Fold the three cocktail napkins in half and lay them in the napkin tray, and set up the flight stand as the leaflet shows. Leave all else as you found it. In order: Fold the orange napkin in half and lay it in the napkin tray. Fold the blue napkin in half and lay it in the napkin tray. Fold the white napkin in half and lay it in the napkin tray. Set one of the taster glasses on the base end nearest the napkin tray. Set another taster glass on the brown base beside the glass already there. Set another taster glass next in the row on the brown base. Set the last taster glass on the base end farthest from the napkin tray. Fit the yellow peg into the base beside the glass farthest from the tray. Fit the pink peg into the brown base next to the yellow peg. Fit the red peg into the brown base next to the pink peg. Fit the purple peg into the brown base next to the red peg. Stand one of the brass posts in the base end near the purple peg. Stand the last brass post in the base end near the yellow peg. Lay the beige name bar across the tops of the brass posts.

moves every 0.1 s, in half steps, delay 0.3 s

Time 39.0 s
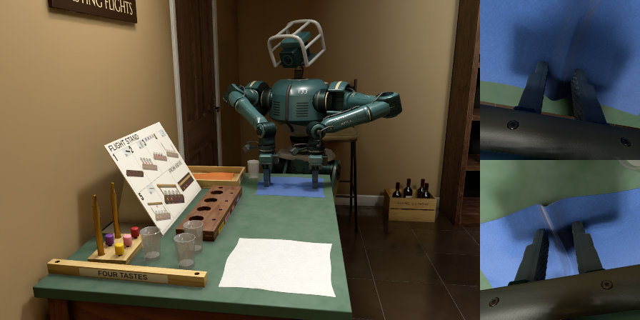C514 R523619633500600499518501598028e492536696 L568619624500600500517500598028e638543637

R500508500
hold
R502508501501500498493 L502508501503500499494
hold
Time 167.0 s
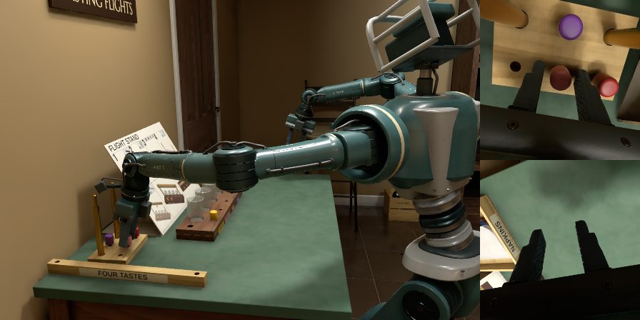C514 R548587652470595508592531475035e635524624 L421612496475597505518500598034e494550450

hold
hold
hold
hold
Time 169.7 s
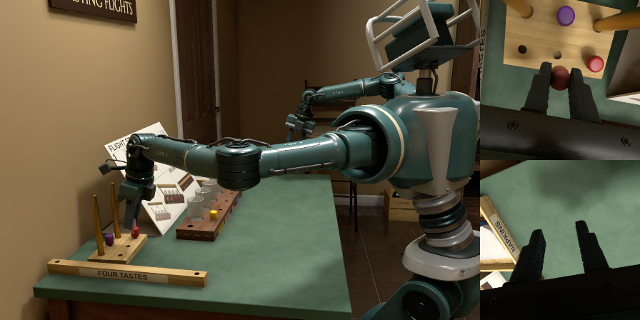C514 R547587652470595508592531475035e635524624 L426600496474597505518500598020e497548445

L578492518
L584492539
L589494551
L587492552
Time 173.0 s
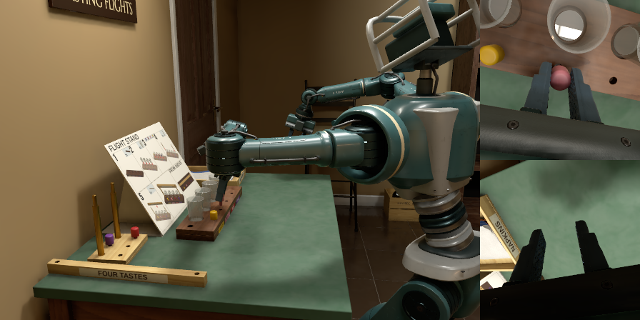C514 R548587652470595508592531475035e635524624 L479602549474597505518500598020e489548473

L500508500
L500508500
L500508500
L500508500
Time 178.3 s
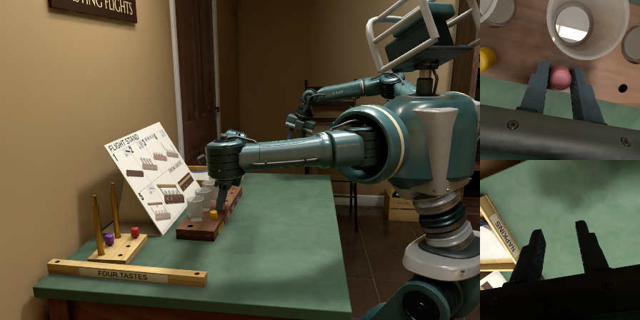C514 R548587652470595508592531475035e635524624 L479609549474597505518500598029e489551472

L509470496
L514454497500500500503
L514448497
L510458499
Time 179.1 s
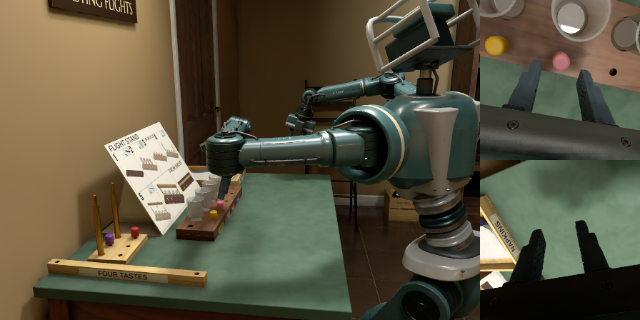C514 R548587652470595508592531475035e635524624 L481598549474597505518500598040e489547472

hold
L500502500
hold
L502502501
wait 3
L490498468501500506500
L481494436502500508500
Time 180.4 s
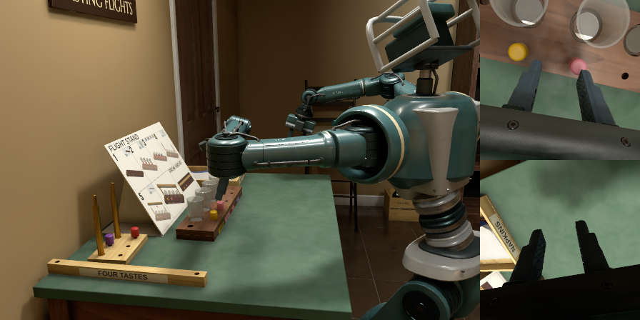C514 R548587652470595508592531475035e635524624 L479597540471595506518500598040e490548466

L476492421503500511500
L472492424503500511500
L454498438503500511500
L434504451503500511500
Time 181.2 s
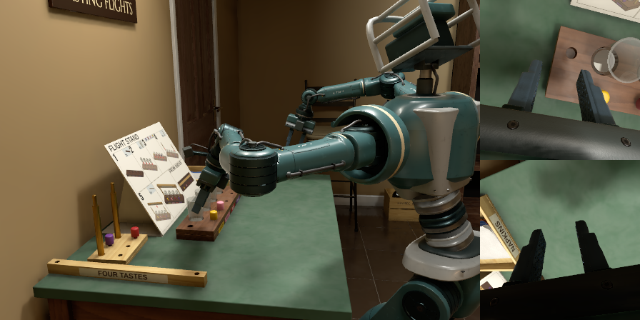C514 R548587652470595508592531475035e635524624 L464596512456589509519500598040e503547435

L412514485502500508500
L408518508
L405520523
L412520523
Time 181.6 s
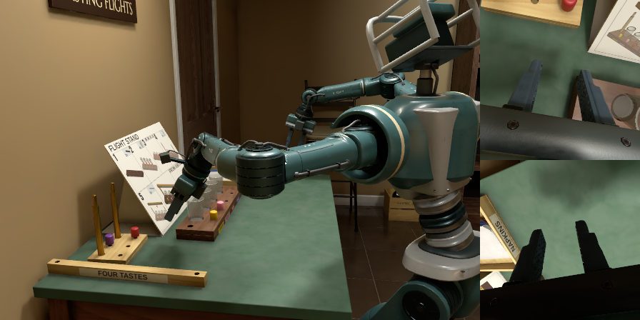C514 R548587651470595508592531475035e635524624 L447597504448585510519501598040e506547431

L444512514
L480504506
hold
hold
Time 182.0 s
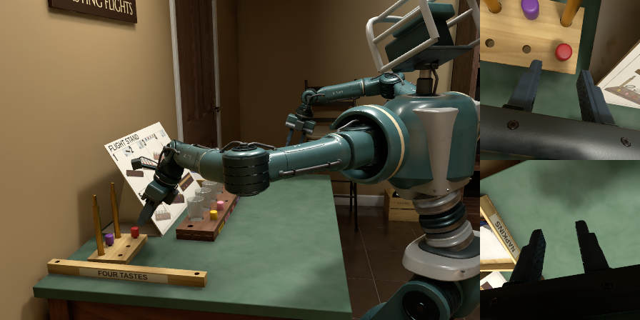C514 R548587652470595508592531475035e635524624 L428602507448585510519501598040e500548439

hold
hold
L491518504502498501497e495496508
L483536508502498501496e490500515
L481538507e488504519
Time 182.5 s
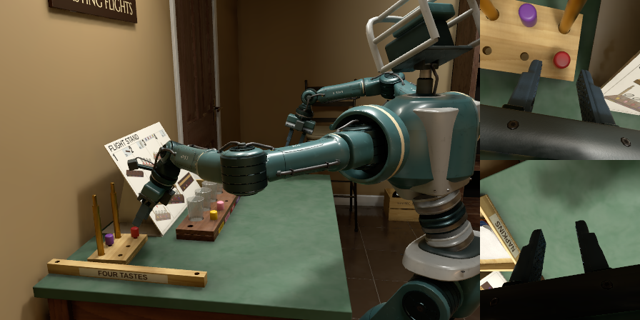C514 R548587652470595508592531475035e635524624 L427602507448585510519500598040e499549441

L485526505e492504514
L488518504
L489518503
L493514500
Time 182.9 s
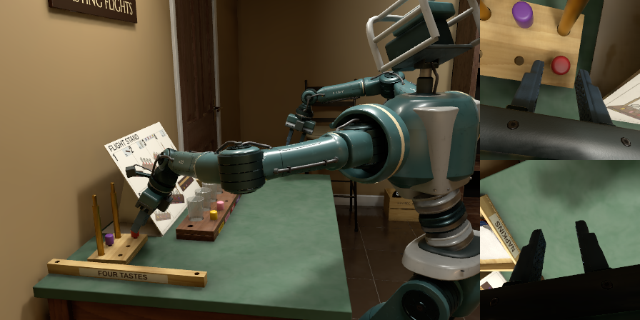C514 R548587652470595508592531475035e635524624 L425607508448585510518500598036e497549444

L497504501500500500497
hold
hold
L500500500
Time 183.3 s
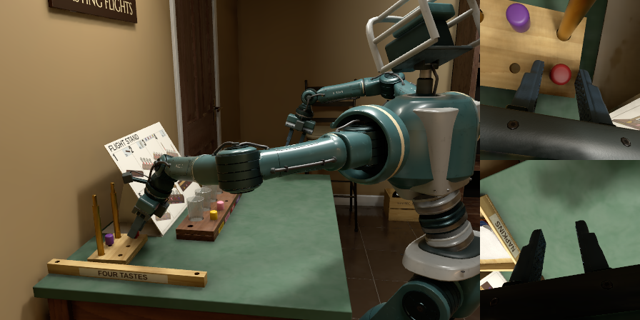C514 R548587652470595508592531475035e635524624 L423611509448585510518500598036e496549446

hold
hold
L500500500500500500467
hold
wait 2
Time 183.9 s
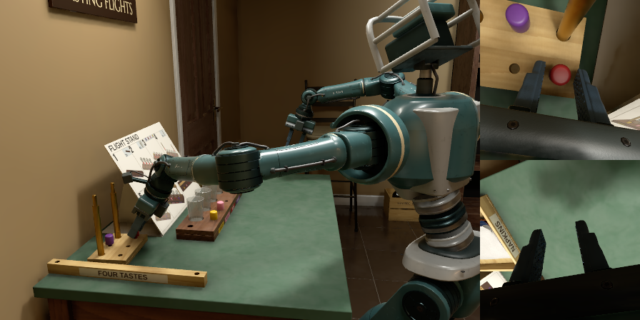C514 R548587652470595508592531475035e635524624 L423611509448585510518500598033e496549446

hold
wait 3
L500494500
L500488500
L500478500
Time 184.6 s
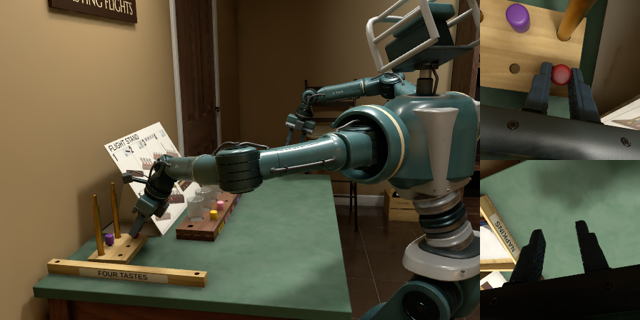C514 R548587652470595508592531475035e635524624 L423611509448585510518500598020e496549446

L500468500
L500454500
L500450500
L500464500
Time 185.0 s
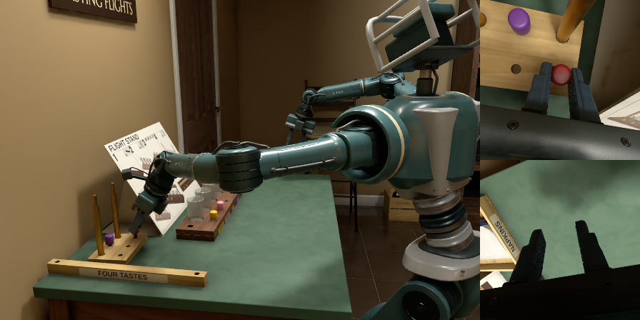C514 R548587652470595508592531475035e635524624 L423607509448585510518500598020e496549446

hold
hold
hold
L529496492
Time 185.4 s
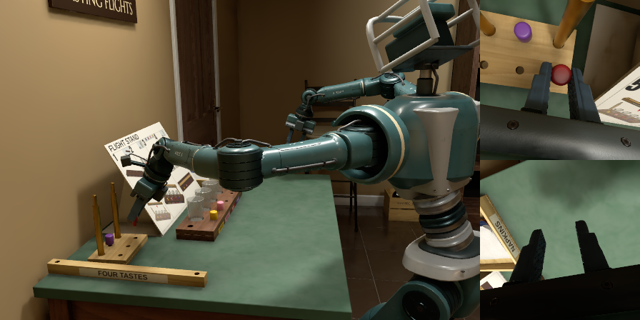C514 R548587652470595508592531475035e635524624 L423599509448585510518500598020e497548445

L559492485
L573490482
L573492482
L572494484
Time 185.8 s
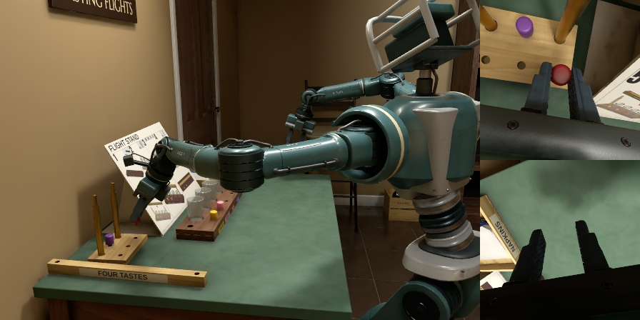C514 R547587652470595508592531475035e635524624 L426599508447585510518500598020e497548443

L572492486
L577492506498500499500
L582494528
L583496540
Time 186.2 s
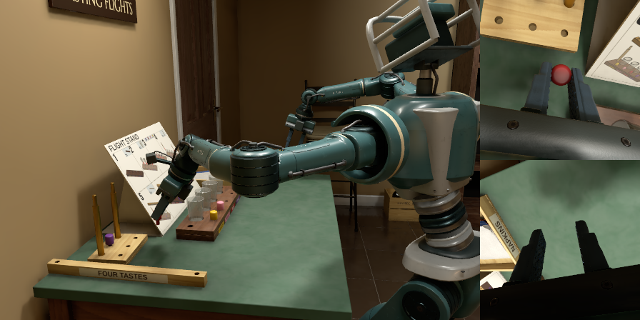C514 R548587652470595508592531475035e635524624 L444597504447584510518499598020e505547432

L585496541
L586494540
L579496543
L558500558499500497500
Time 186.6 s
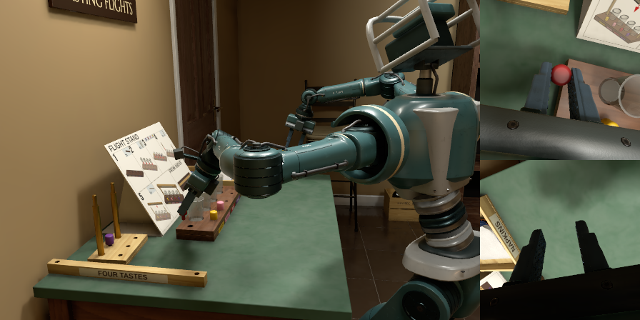C514 R548587652470595508592531475035e635524624 L459596510447584510518500598020e505547432

L536502574e454500577
L522502585e454498589
L520502585e460498593
L521504584
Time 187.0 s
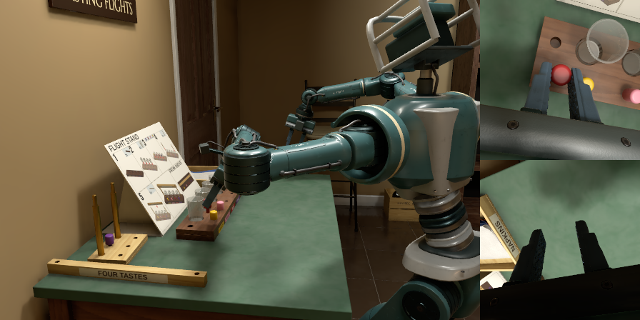C514 R548587651470595508592531475035e635524624 L473595521448585510518500598020e500548439

L521502584500502500500
L521504584
L521504584
L521502584
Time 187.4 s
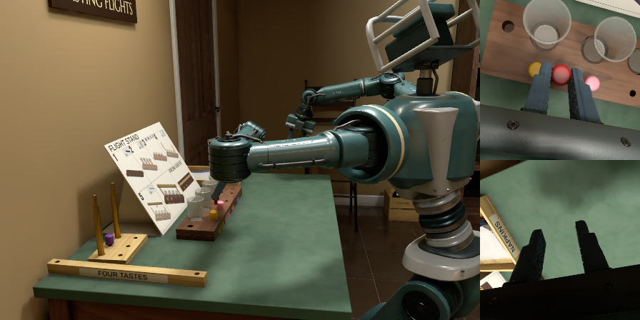C514 R548587652470595508592531475035e635524624 L477595541448585510518500598020e490548463

L518502580
L512512567e501498569
L507522549e504504550
L501526540e505512541
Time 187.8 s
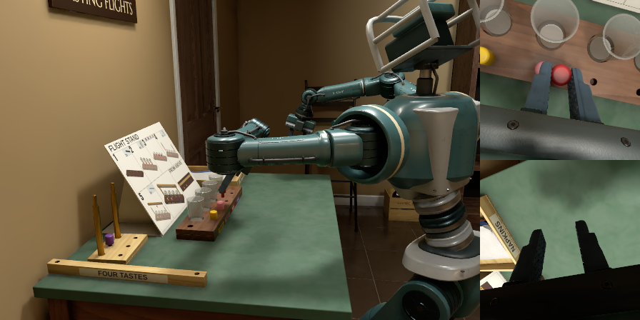C514 R548587652470595508592531475035e635524624 L481596556448585510519500598020e489549477

L501526536e505512534
L501518524
hold
hold
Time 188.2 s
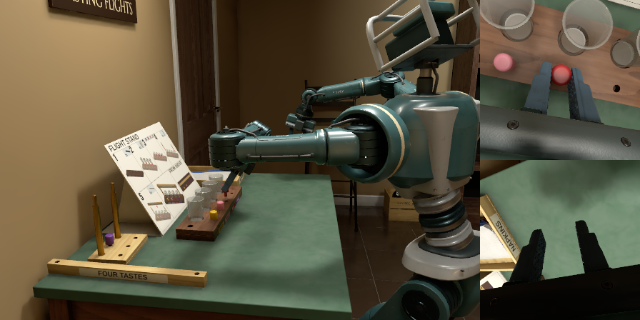C514 R548587651470595508592531475035e635523624 L482601567448585510518500598020e489550489

hold
hold
hold
L498502499
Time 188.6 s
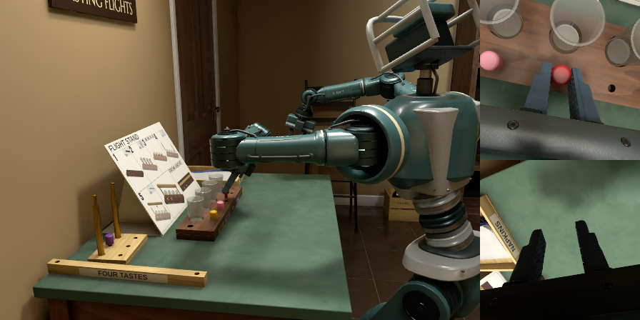C514 R548587652470595508592531475035e635524624 L482602569448585510519500598020e490551492

L497506501
L497508501
L499508502
L499508502
L500508500
L500508500
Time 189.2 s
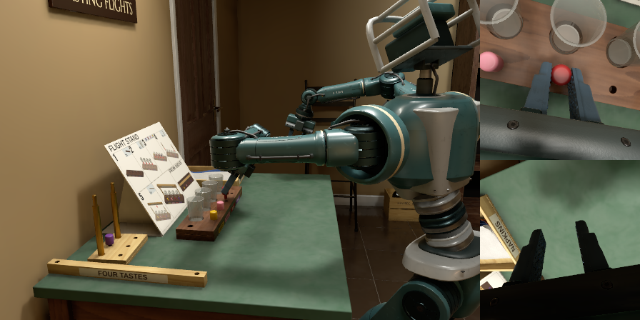C514 R548587652470595508592531475035e635524624 L482603569448585510519500598020e490551492

L500508500
L500508500
L501510498
L500500500500500500500
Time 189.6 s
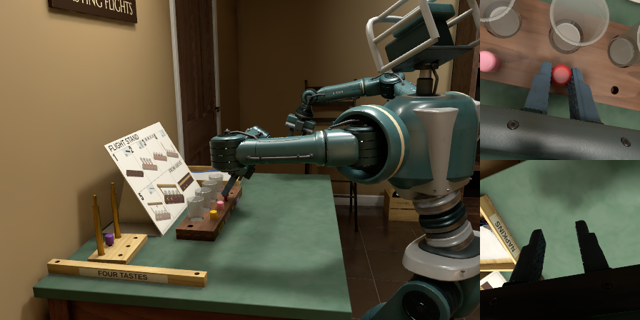C514 R548587652470595508592531475035e635524624 L482604569448585510519500598020e490552492

hold
hold
hold
hold
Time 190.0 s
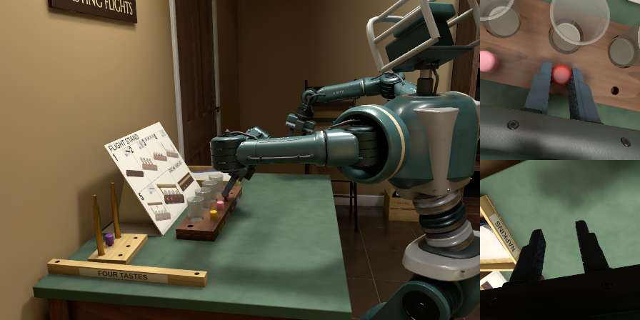C514 R548587652470595508592531475035e635524624 L482605569448585510519500598020e490552492

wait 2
L501500498
L503498499
L504498500
L504498500
L504502500
L503506499
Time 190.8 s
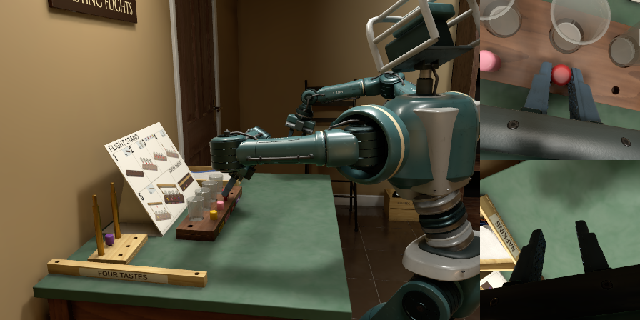C514 R548587652470595508592531475035e635524624 L482604569448585510519500598020e490552492

L500508500
L500508500
L500510500
L500510500
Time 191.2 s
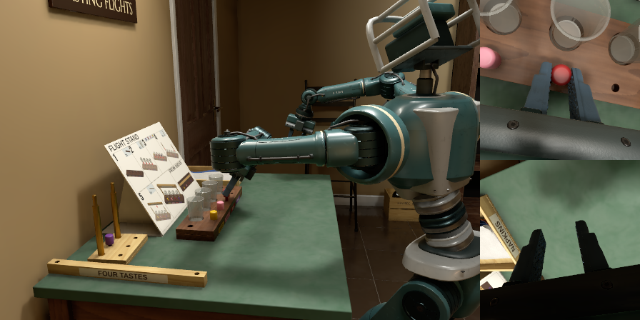C514 R548587652470595508592531475035e635524624 L483605569448585510519500598020e490552492

L501510498
L501510498
L500500500
hold
